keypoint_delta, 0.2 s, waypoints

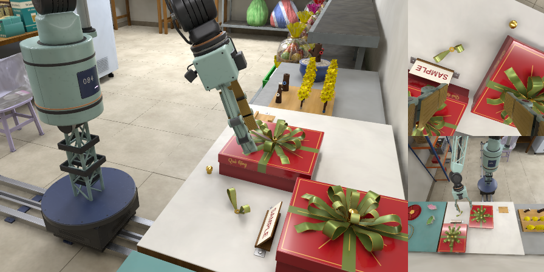R 114 414 764, 41 91 -7, 16 0 99, 111. Base. Camera 600, 0 48 88, 100 1 0

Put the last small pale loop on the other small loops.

R476518458526500514482500518 B500500500
